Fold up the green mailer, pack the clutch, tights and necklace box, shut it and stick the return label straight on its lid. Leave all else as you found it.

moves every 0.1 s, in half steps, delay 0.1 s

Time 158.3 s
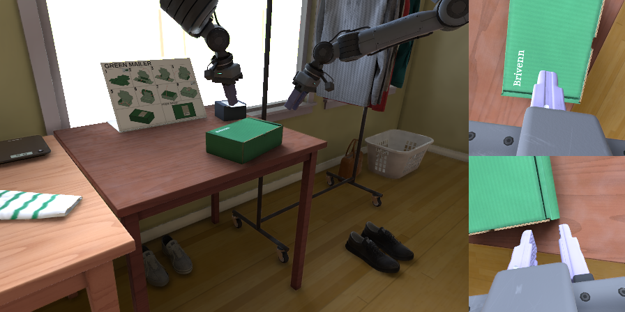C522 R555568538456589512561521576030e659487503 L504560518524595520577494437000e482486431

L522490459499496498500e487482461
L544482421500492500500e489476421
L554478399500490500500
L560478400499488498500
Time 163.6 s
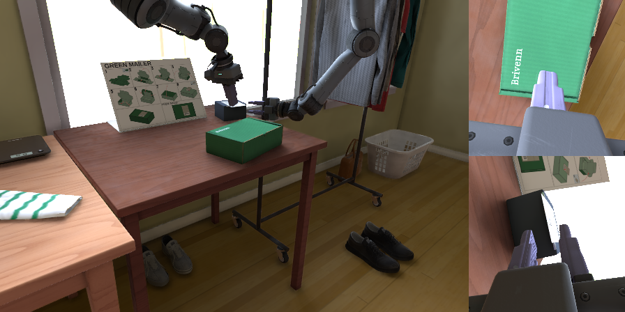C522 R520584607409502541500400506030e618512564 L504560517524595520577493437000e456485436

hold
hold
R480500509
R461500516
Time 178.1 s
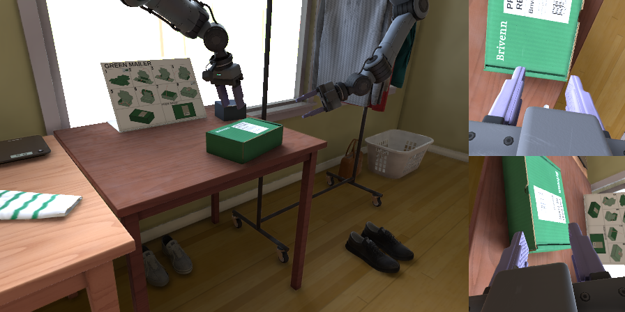C522 R562566528408539489460414531050e662483573 L504558504524595520577493437050e454475424

hold
hold
hold
hold
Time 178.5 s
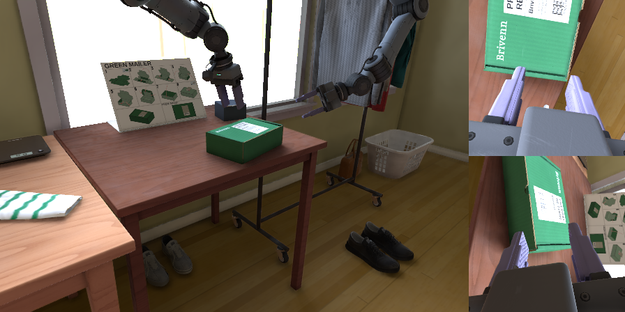C522 R562566528408539489460414531050e662483573 L504558504524595520577493437050e454475424

done
